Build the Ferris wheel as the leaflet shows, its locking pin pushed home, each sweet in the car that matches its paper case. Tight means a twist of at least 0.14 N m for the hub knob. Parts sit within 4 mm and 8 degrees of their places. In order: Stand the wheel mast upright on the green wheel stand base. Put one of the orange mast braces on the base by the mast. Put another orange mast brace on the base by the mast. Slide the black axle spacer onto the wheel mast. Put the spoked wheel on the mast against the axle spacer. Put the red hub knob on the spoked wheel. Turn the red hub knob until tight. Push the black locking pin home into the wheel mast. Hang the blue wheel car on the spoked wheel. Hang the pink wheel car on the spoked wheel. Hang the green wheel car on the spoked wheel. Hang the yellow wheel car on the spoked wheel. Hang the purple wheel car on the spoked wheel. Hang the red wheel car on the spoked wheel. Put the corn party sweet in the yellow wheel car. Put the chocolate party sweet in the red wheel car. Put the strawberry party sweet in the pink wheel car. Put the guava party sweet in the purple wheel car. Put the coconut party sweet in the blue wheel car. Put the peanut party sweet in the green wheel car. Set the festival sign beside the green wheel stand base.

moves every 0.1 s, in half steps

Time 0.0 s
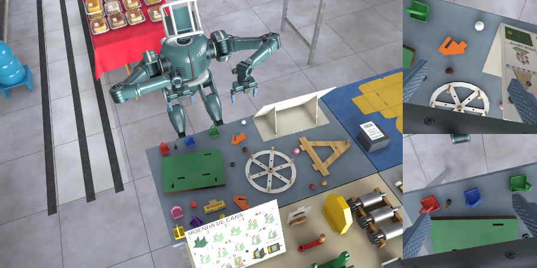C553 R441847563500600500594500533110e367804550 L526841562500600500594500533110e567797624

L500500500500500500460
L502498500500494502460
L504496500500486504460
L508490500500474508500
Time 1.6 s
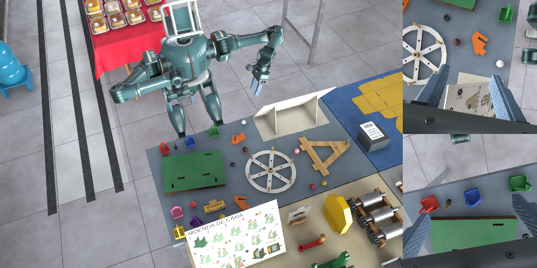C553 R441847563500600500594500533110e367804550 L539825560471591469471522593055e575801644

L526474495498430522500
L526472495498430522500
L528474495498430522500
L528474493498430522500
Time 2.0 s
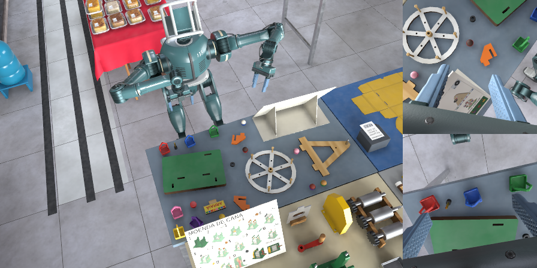C553 R441847563500600500594500533110e367804550 L545819559476586454427515567055e576801650

L530474495498430522500
L528474495498436522500
L524480497498446518500e498492516
L518484498498456514500
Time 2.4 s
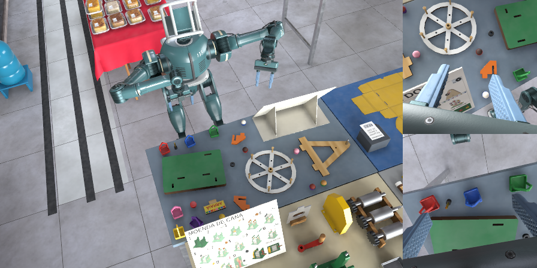C553 R441847563500600500594500533110e367804550 L550815558486582445404503529055e576800654

L512490498500470510500
L508494498500484506500
L504498500
hold
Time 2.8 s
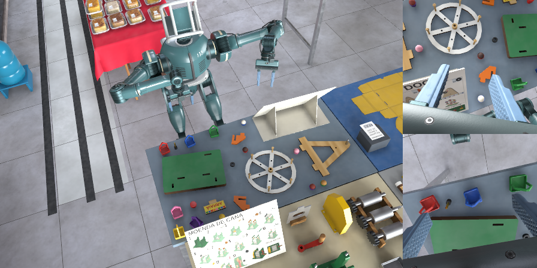C553 R441847563500600500594500533110e367804550 L552813558489582444402500519055e576800655

hold
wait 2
B500502499
B500505497
B499509496
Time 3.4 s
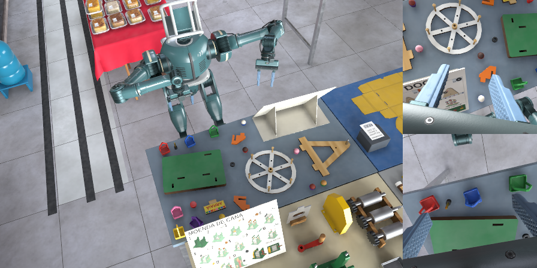C553 R441847563500600500595500533110e367804551 L552813558489582444402500519055e577800655

B499511494
B499513493
B499516492
B499518491
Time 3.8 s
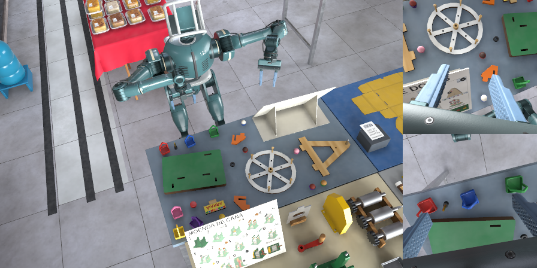C553 R444847565500600500595500531110e370804554 L555813558488582444402500521055e582800654

B498521489
B498523488
B498525487
B499527486
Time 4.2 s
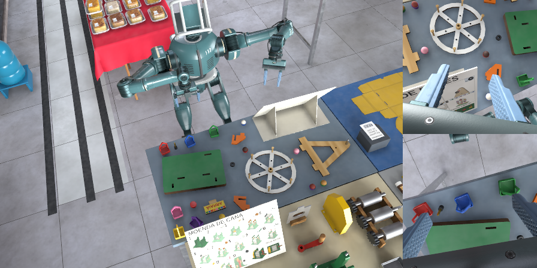C553 R450847569500600500596500528110e376804560 L561813558486582444403500525055e590800653

B498529484
B498531483
B498532483
B498534482
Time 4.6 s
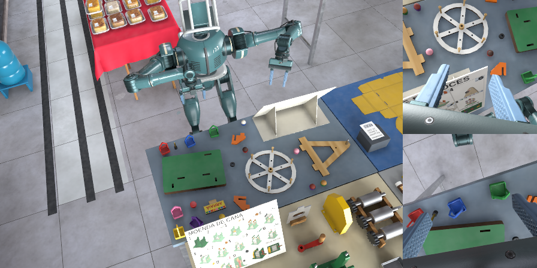C553 R458847574500600500597500523110e383804568 L568813558483582445404500529055e602800651

B498536481
B498538481
B498539480
B497540479
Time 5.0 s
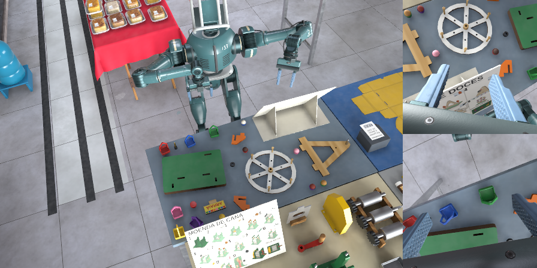C553 R468847578500600500598500517110e393804578 L577813556480582446406500535055e616800648

B497540479
B497541479
B498542478
B498542478
